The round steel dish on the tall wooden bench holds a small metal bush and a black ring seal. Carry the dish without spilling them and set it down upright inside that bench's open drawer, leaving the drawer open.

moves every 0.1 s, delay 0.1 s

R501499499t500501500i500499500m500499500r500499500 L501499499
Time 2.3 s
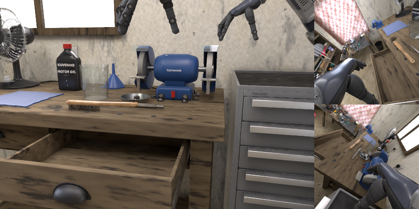C514 R571499491500600500403500523096t515488623i521606624m504606625r487607622l472604602e654496503 L495494406500600509600500500096t515512623i521394624m504394625r487393622l472396602e536474330

R498500497501501500500t500509501i500491501m500491500r500491500l500493504
R492501494503502501500t500512501i500487501m500488500r500488500l500491505
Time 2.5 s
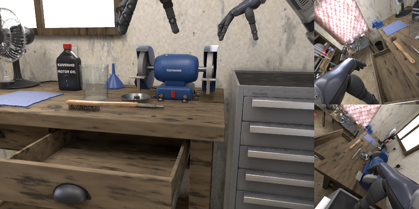C514 R571499491500600500403500524096t515489623i521604625m504605625r487606622l472604602e654496503 L495494406500600509600500500096t515512623i521394624m504394625r487393622l472396602e536474330

R483503490505504501500t500515501i500487501m500488500r500488500l501491504 L501500498
R473506487507506501500t500513500i500488500m500488500r500488500l501490504
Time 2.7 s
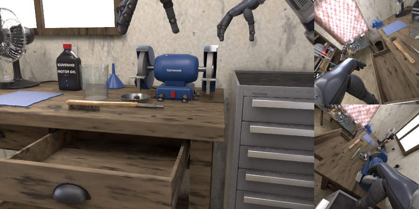C514 R568499490499600503403499526082t515498624i521594625m504596625r487596622l472597606e653495504 L495494406500600509600500500096t515512623i521394624m504394625r487393622l472396602e536474330

R467509485509507502500t500512500i500489500m500488500r500488500l500492502
R464511486509508503500t500513500i500490500m500488500r500488500l500486501e471480503
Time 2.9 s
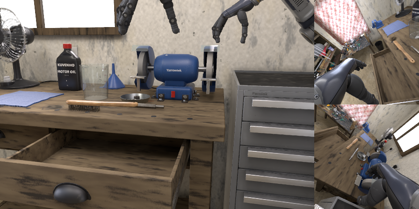C514 R561501488499600509405497530066t515507624i521586626m504589625r488588622l473591609e649492505 L495494406500600509600500500096t515512623i521394624m504394625r487393622l472396602e536474330

R464513488509508504500t500512500i500489500m500488500r500488500l500488500
R465514490508507505500t500510500i500488500m500488500r500488500l500489500
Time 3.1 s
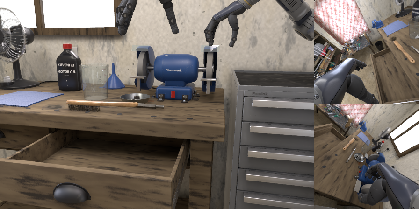C514 R553504486498599515407493536051t515515625i521580626m504581625r488581622l473581609e642488506 L494494406500600509600500500096t515512623i521394624m504394625r487393622l472396602e536474330

R465515491507506506500t500509500i500488500m500488500r500488500l500489500
R465517494506506506500t500508500i500494500m500495500r500495500l500495500e462507500
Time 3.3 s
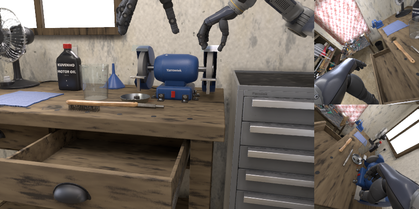C514 R543508484495597523410485541033t515522625i521570626m504571625r488571622l472573609e631484506 L495494406500600509600500500096t515512623i521394624m504394625r487393622l472396602e536474330

R465518496506506507500t500503500i500496500m500495500r500495500l500495500e461516499
R466520498505506507500m500499500e466513497
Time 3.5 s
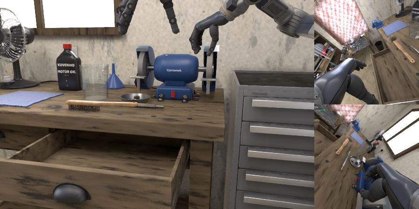C514 R536511483492596526412481543028t515526625i521567626m504569625r488569622l473571609e626486506 L495494406500600509600500500096t515512623i521394624m504394625r487393622l472396602e536474330

R467521501504505508500t500505499i500495499m500497499e473512496
R468522502504504508500t500501500i500499500m500499500e478513497
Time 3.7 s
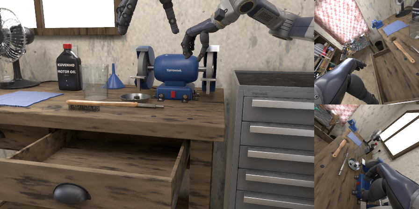C514 R528516483488595530415475546026t515526625i521566626m504567625r488566622l472568609e619489505 L494494406500600509600500500096t515512623i521394624m504394625r487393622l472396602e536474330

R469523504503504508500t500506499i500497499m500498500e479516496
R469523506502503509500t500499500i500502500m500499500e481519495
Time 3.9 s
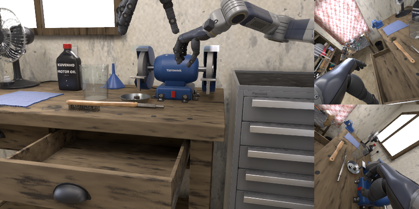C514 R521521484484593533418469548022t515528624i521564625m504566625r488566622l472568609e614491504 L495494406500600509600500500096t515512623i521394624m504394625r487393622l472396602e536474330

R470524508501503510500t500499500e486521497
R472525510501502510500
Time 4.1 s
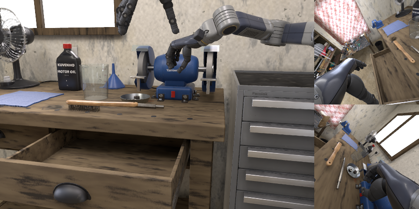C514 R514526486478591534421463549021t515529624i521564625m504565625r488566622l472568609e610495503 L495494406500600509600500500096t515512623i521394624m504394625r487393622l472396602e536474330

R473526512501502510500
R474526513500502510500
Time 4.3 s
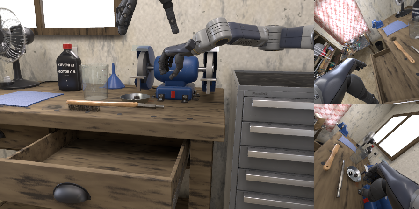C514 R507532488472589535425457550023t515528624i521566625m504565625r488566622l472568609e607500503 L495494406500600509600500500096t515512623i521394624m504394625r487393622l472396602e536474330

R475526513500501510500e494523495
R477526514500500510500
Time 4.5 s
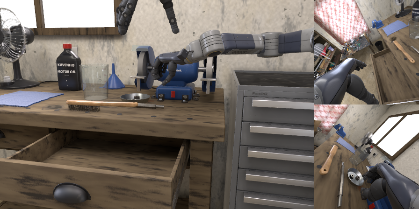C514 R501537491466587536429452551023t515528624i521566625m504565625r488566622l472568609e605506502 L495494406500600509600500500096t515512623i521394624m504394625r487393622l472396602e536474330

R482521512499500509500
R488514509499500506500
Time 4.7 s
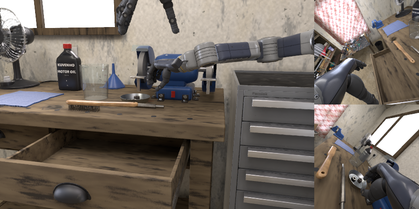C514 R495543494460585535433447551023t515528624i521566625m504565625r488566622l472568609e604510500 L495494406500600509600500500096t515512623i521394624m504394625r487393622l472396602e536474330

R494507505500501503500
hold
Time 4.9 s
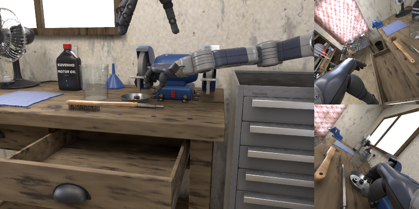C514 R493545496457583535435445552023t515528624i521566625m504565625r488566622l472568609e604514500 L495494406500600509600500500096t515512623i521394624m504394625r487393622l472396602e536474330

R501500500500500501500
hold
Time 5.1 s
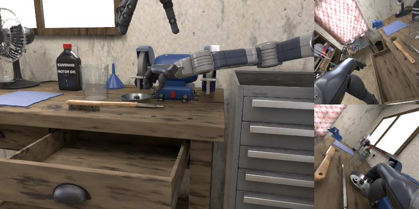C514 R492546496457583535435444552023t515528624i521566625m504565625r488566622l472568609e603515499 L495494406500600509600500500096t515512623i521394624m504394625r487393622l472396602e536474330

hold
R500501500
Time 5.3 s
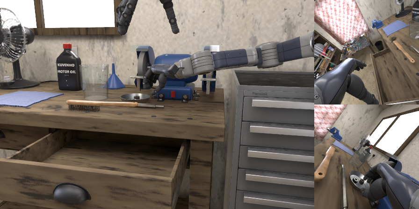C514 R493546496456583535435444552023t515528624i521566625m504565625r488566622l472568609e604515499 L495494406500600509600500500096t515512623i521394624m504394625r487393622l472396602e536474330

R499505502
R496511503
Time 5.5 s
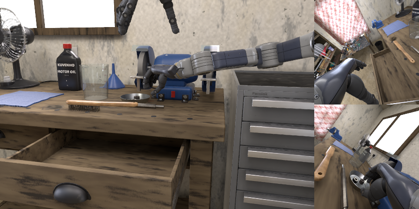C514 R492547497456583535435444552023t515528624i521566625m504565625r488566622l472568609e604515499 L495494406500600509600500500096t515512623i521394624m504394625r487393622l472396602e536474330

R493516505r500499500l500499500e494505496
R493517506t500503500i500499500r500498500l500498500
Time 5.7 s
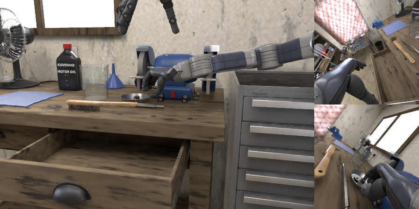C514 R491550498456583535435444552023t515528624i521566625m504565625r488566622l472568609e603517499 L495494406500600509600500500096t515512623i521394624m504394625r487393622l472396602e536474330

R495514505t501511497i500495498m500498499l500498500
R496511503t500504500i500498500m500499500
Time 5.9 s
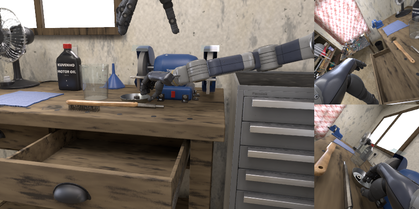C514 R489554499456583535435444552021t515530624i521565625m504565625r488564622l472567609e602518498 L495494406500600509600500500096t515512623i521394624m504394625r487393622l472396602e536474330

R498508502t501510497i500495499m500497499
R499505500t500498501i500501501m500500501
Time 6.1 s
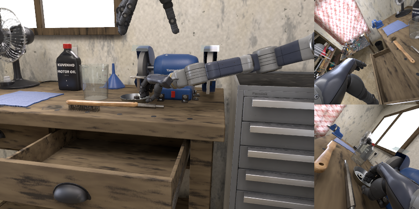C514 R488556500456583535435444552014t515535623i521563625m504564625r488564622l472566609e602519497 L495494406500600509600500500096t515512623i521394624m504394625r487393622l472396602e536474330

Rt500506498i500497499m500498499
Rt500497501i500501500m500501500
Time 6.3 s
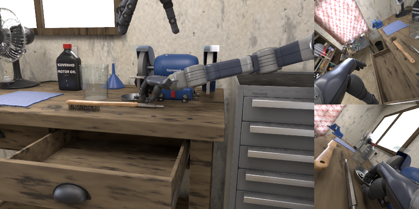C514 R488557500456583535435444552011t516537623i521562625m504563625r488564622l472566609e602520497 L495494406500600509600500500096t515512623i521394624m504394625r487393622l472396602e536474330

Rt499494502i500502501m500500501r500499500l500499500
Rt499497502i500499501m500497501r500495500l500495500
Rt500501501r500495500l500495500
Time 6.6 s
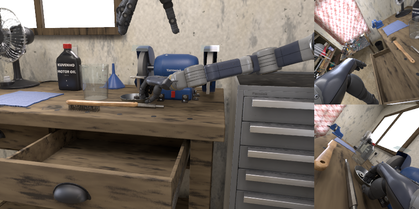C514 R488557500456583535435444552013t515535623i521562625m504563625r488564622l472566609e602520497 L495494406500600509600500500096t515512623i521394624m504394625r487393622l472396602e536474330

Rt500503501i500495500m500495500r500497500l500494500
Rt500504500i500495500m500495500r500501500l500494500
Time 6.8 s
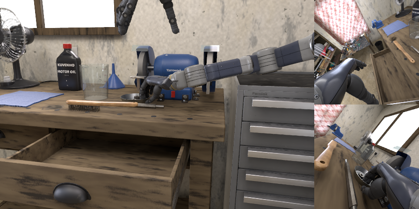C514 R488557500456583535435444552011t515535624i521561625m504561625r487561622l472562609e602520497 L495494406500600509600500500096t515512623i521394624m504394625r487393622l472396602e536474330

Rt500504500i500495500m500495500l500494500
Rt500505500i500495500m500495500l500494500
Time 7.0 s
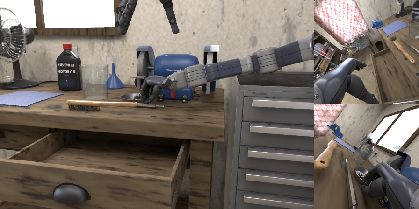C514 R488557500456583535435444552006t515537625i521558625m504558625r487561622l472558609e602520497 L495494406500600509600500500096t515512623i521394624m504394625r487393622l472396602e536474330

Rt500505500i500495500m500495500
Rt500508497i500496498m500498499r500498499l501497500
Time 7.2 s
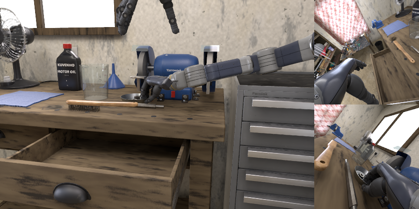C514 R488557500456583535435444552002t515539625i521555626m504555626r487562622l472555610e602520497 L495494406500600509600500500096t515512623i521394624m504394625r487393622l472396602e536474330

Rt502522489i499489494m500494496r500496499
Rt505535480i498482491m501491494r500495498
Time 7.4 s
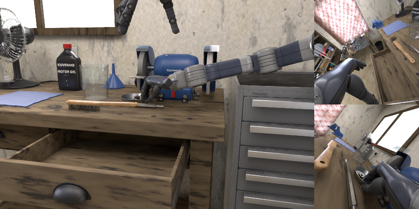C514 R488557500456583535435444552000t515539625i521554626m504554626r487561622l472552610e602520497 L495494406500600509600500500096t515512623i521394624m504394625r487393622l472396602e536474330

Rt505536479i498480490m501490494r501495498
R501499499i496479490m501489495r501495498
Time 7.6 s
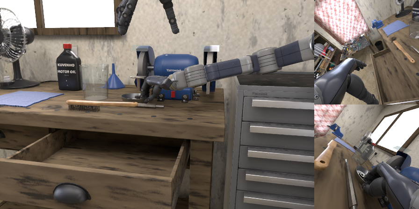C514 R488557500456583535435444552000t516542623i523554625m504554625r487560621l473552610e602520497 L495494406500600509600500500096t515512623i521394624m504394625r487393622l472396602e536474330

Rm500490495
Ri496478489r500496499
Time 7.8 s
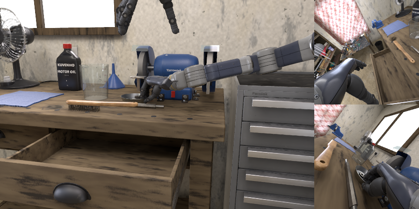C514 R488557500456583535435444552000t517543623i523555625m505553625r488559621l473552610e602520497 L495494406500600509600500500096t515512623i521394624m504394625r487393622l472396602e536474330

Rr500498499
hold
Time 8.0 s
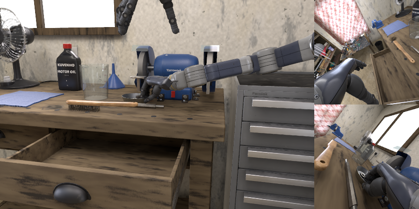C514 R488557500456583535435444552000t516543623i522555625m504553625r488558621l473552610e602520497 L495494406500600509600500500096t515512623i521394624m504394625r487393622l472396602e536474330

hold
R502498499
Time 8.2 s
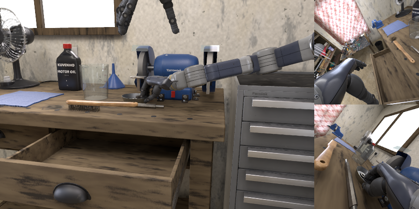C514 R488557500456583535435444552000t516543623i522555625m504553625r488558621l473552610e602520497 L495494406500600509600500500096t515512623i521394624m504394625r487393622l472396602e536474330

Rt503533481i497477488
R501498499
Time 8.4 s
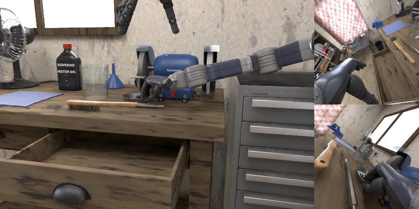C514 R488557500456583535435444552000t516543623i522555625m504553625r488558621l473552610e602520497 L495494406500600509600500500096t515512623i521394624m504394625r487393622l472396602e536474330

hold
hold
R501496498501500500500
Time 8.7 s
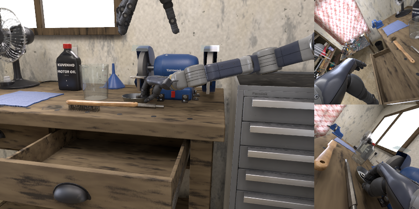C514 R488557500456583535435444552000t516543623i522555625m504553625r488558621l473552610e602520497 L495494406500600509600500500096t515512623i521394624m504394625r487393622l472396602e536474330

R502494498503500500500
R505493496504500499500
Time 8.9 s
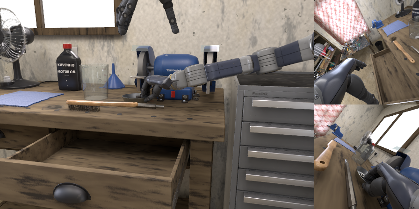C514 R488556500456583536435444551000t516543623i522555625m504553625r488558621l473552610e602520497 L495494406500600509600500500096t515512623i521394624m504394625r487393622l472396602e536474330

R510494493e502496502
R517495489501500500500e508498504
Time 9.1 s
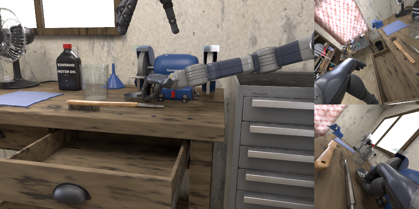C514 R490555499457582538435443550000t516543623i522555625m504553625r488558621l473552610e602519497 L495494406500600509600500500096t515512623i521394624m504394625r487393622l472396602e536474330

R523496486e511502504
R525497485e513504504
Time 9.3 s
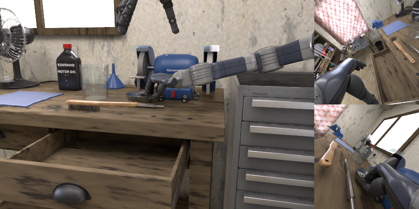C514 R494554497457582538435443549000t516543623i522555625m504553625r488558621l473552610e604519498 L495494406500600509600500500096t515512623i521394624m504394625r487393622l472396602e536474330

R524497485e512502504
R522497486
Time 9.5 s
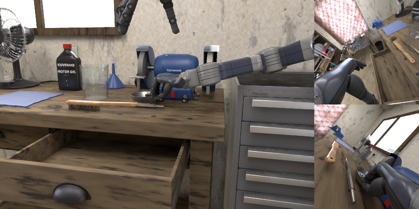C514 R499554494457582538435442549000t516543623i522555625m504553625r488558621l473552610e607520499 L495494406500600509600500500096t515512623i521394624m504394625r487393622l472396602e536474330

R519496487501500500500t502533481i497476488m501489494r500498500
R512491489
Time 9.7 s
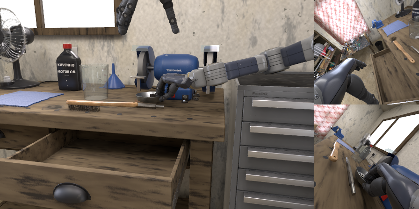C514 R504553491457582539435442549000t516543623i522555625m503553625r488558621l473552610e610520500 L495494406500600509600500500096t515512623i521394624m504394625r487393622l472396602e536474330

R506484490501500501500
R503474488502500501500e492489501
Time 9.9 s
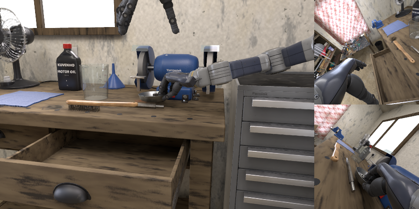C514 R506551489457581539435442549000t516543623i522555625m503553625r488558621l473552610e611520500 L495494406500600509600500500096t515512623i521394624m504394625r487393622l472396602e536474330

R502467486503500501500r500497499e489485501
R502466486503500502500e489486500
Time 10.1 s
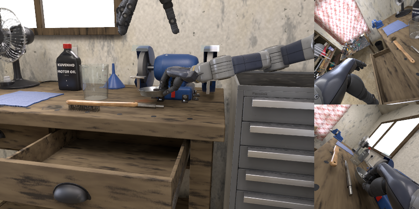C514 R506545486456580540435440548000t516543623i522555626m503553625r488558621l473552610e610518501 L495494406500600509600500500096t515512623i521394624m504394625r487393622l472396602e536474330

R502469486502500502500e489487499
R501477490
